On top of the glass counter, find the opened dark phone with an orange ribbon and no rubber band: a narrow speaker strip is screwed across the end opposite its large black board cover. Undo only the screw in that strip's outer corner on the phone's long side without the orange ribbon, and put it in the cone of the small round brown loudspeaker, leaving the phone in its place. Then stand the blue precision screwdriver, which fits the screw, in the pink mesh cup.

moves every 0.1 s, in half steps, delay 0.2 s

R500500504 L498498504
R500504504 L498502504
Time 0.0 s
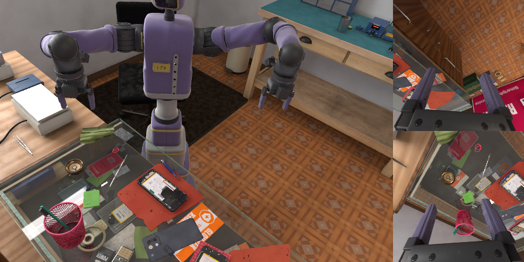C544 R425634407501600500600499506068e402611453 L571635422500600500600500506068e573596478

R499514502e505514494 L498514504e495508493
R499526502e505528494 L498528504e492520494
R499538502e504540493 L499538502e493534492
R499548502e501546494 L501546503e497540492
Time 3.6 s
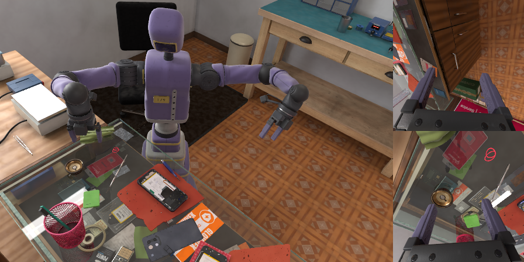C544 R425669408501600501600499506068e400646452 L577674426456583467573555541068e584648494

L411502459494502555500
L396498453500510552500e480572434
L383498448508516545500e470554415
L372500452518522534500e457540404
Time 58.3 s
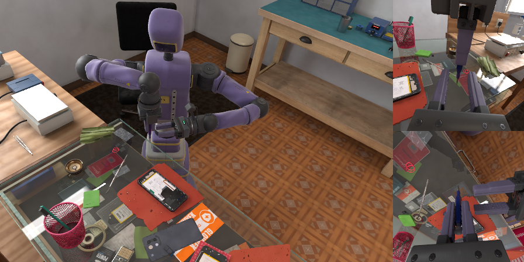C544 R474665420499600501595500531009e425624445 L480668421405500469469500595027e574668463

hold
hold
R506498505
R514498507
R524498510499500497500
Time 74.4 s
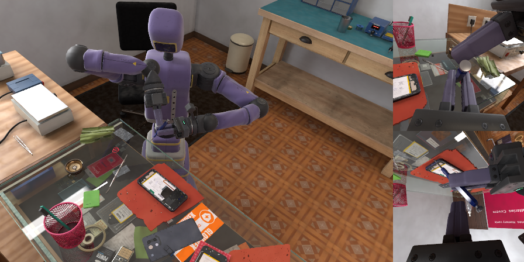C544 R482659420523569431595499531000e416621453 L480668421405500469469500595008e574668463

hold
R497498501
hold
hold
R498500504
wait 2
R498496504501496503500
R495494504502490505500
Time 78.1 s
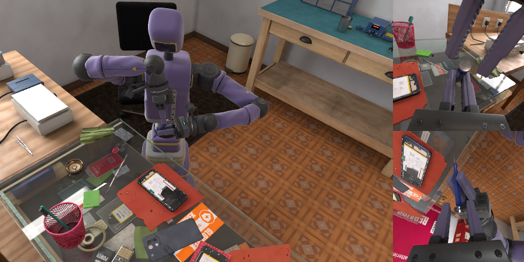C544 R487659424522594475504524597024e423625446 L480668421405500469469500595008e574668463

hold
R499502502
R498500504500500500476
hold
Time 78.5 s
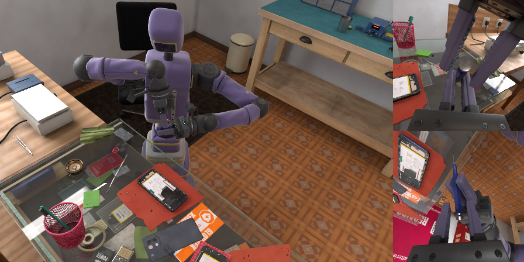C544 R487661423522594475504524597024e423625446 L480668421405500469469500595008e574668463

hold
hold
hold
hold
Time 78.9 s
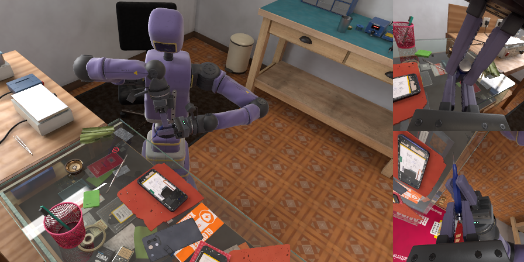C544 R487661423522594475504524597010e423625445 L480668421405500469469500595008e574668463

L498498504500500500521
hold
hold
hold
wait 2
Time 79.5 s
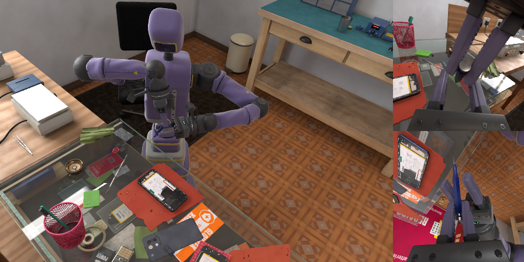C544 R487661423522594475504524597010e423625446 L480668421405500469469500595029e574668463

R493496501
R483494498
R472490492498502499500 L499500502500500500506
R464486486497506496500
R462482478495514493500 L503498504498500499517
R465482471491522491500 L510498507
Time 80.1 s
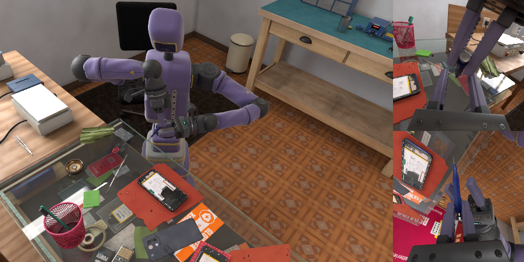C544 R483660422522594475506525597010e418626447 L480668421405500469469499595029e574668463

R470482467488528489500 L518498509500500500511
R475482465487532486500 L524498510
R475484465488534485500 L526498511500500500511
R475484465488534485500 L526498511
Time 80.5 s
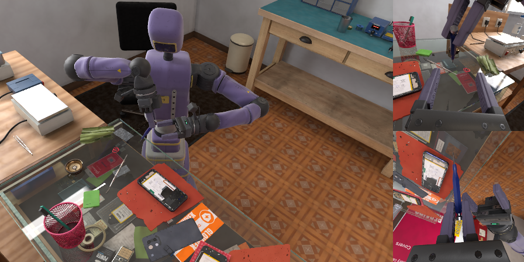C544 R477657415524591466521529593010e414627449 L482668422405500469469500595057e575669466

R475482465487532486500 L522498509
R475482465487532486500e494498508 L518498509
R474482464487534486500e494496508 L514498507
R473482466487532486500 Le501514507
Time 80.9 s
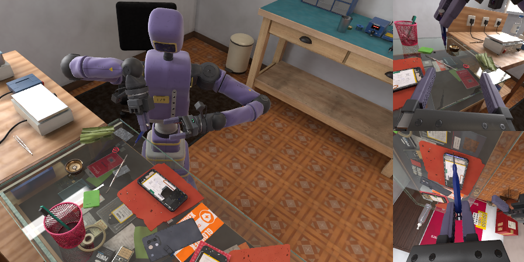C544 R471653406523584451550533580010e410628451 L488668424405500469469500595068e579671473

R473484466488532485500 L503500504
R473484466488534485500 L501500503
R473482466487534486500 L499498502
R474482467487532486500
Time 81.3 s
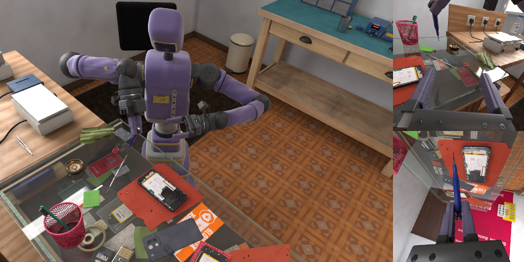C544 R466649397518576438572532561010e409628452 L490668425405500469469500595068e579672475

R474482467485532485500
R472482467485532485500
R472482467487532486500
R473482466488534485500
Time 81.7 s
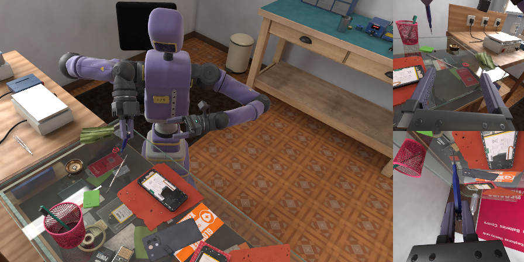C544 R460646389510568428588528538010e409628452 L490668425405500469469500595068e579672475

R472482467488534485500
R472482467487532486500e515494492
R474482468487532486500
R473482470487534486500
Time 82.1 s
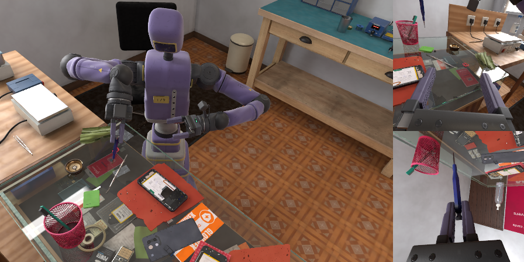C544 R455643382499562422597520516010e411628451 L490668425405500469469500595068e579672475

R471484469487534486500
R472484467487532486500
R467486463489528487500
R460492455489522490500
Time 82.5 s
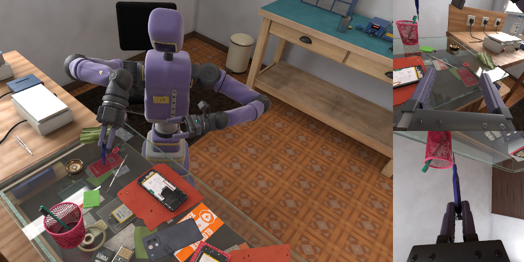C544 R448639373484555418599508486010e416627448 L490668425405500469469500595068e579672475

R451500446492514494500
R444506438496508498500
R449508442
R465508459
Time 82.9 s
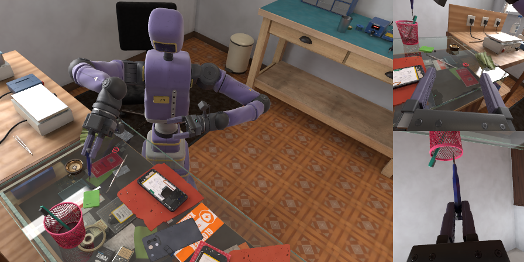C544 R439638361475552418596500471010e420630444 L490668425405500469469500595068e579672475

R479504480
R491500495
hold
hold
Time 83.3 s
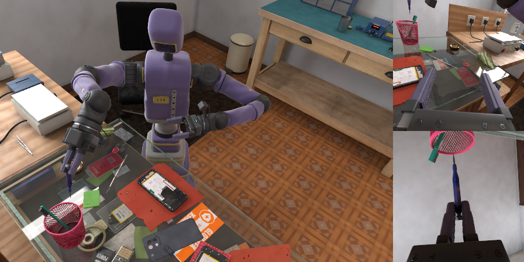C544 R432639352474552418595500470010e423632441 L490668425405500469469500595068e579672475

hold
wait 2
R501500507 L501500503
hold
hold
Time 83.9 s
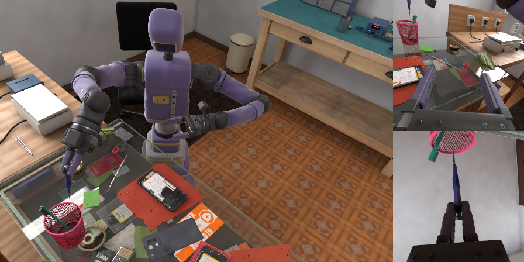C544 R432640352474551418596500470010e423632441 L490668425405500469469500595068e579672475

L499498502
hold
R499504502501498498500
R496514498502496496500
R495530493506492497500
R492546485509488496500
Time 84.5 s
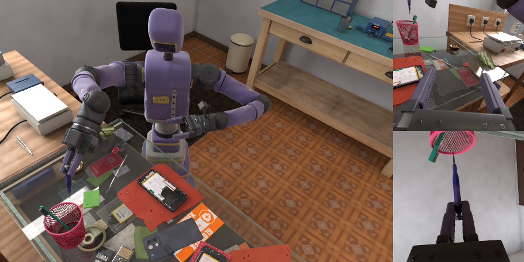C544 R432640352475552418596500471010e423632441 L490668425405500469469500595068e579672475

R492558480512486495500
R490562479512484495500
R490564481509484496500
R489562486506488497500
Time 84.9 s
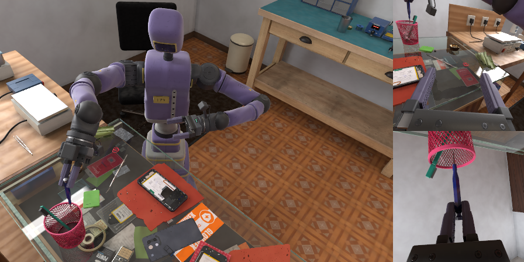C544 R431651347485559421598499480010e425639438 L490668425405500469469500595068e579672475

R494558490505494498500
R497550494
R500536500
R500524504
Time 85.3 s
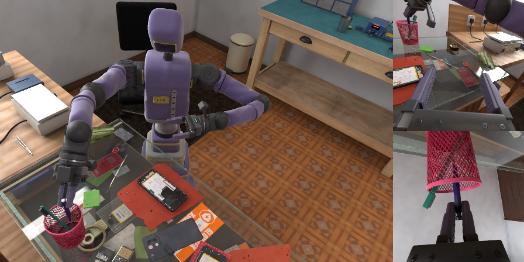C544 R429663343492563423599497488010e428645435 L490668425405500469469500595068e579672475

R500514509
R500506509
R500502509500500500515
R501500507500500500505
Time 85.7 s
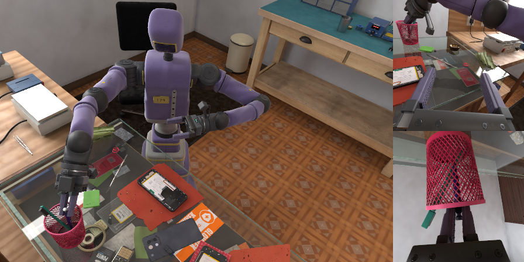C544 R429670341492563423599497487010e428648434 L490668425405500469469500595068e579672475

R500498509
hold
hold
hold
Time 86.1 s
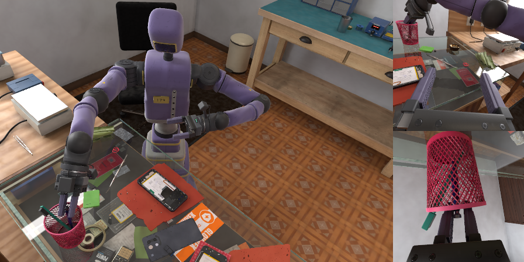C544 R429670341492563423599497487015e429648434 L490668425405500469469500595068e579672475

hold
R501492512
R502482514500500500507
R502470519
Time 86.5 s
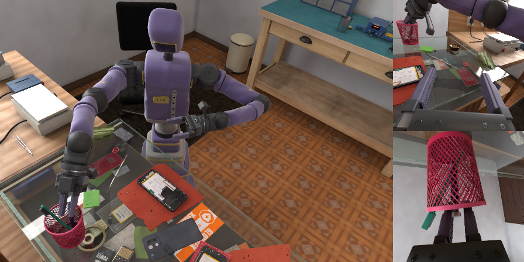C544 R429670341492563423599498487015e428648434 L490668425405500469469500595068e579672475

R501460523498500499540e488474510
R504454536498500499536
R504452549500500500532
R506454559
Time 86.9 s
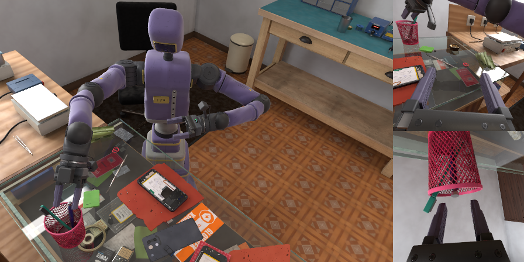C544 R429661346492563423599497487050e422642438 L490668425405500469469500595068e579672475

R508458563
R506470553
R504480536
R502490519
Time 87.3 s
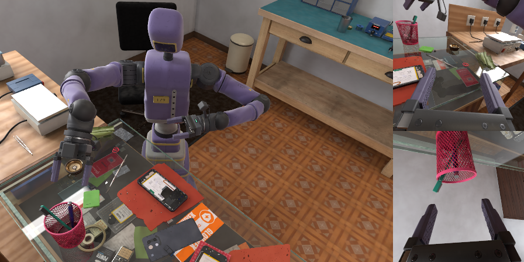C544 R430653356492563423599497487068e414637443 L490668425405500469469500595068e579672475

hold
hold
hold
hold
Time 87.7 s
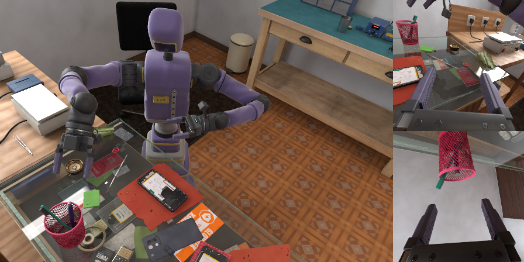C544 R430651359492563423599497487068e411636446 L490668425405500469469500595068e579672475

hold
hold
hold
hold
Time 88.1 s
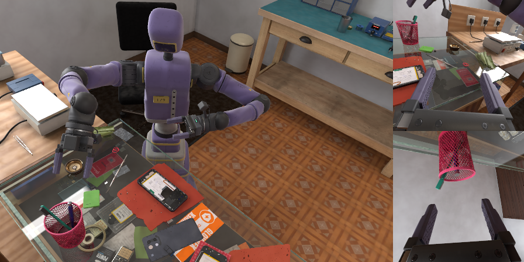C544 R430651359492563423599497487068e411636446 L490668425405500469469500595068e579672475

hold
hold
hold
hold
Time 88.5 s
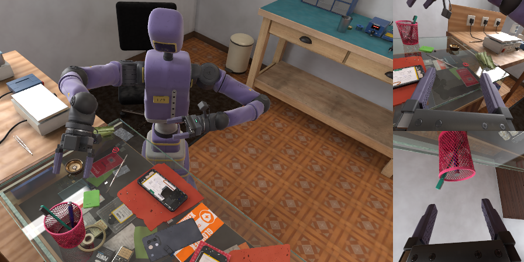C544 R430651359492563423599497487068e411636446 L490668425405500469469500595068e579672475

done
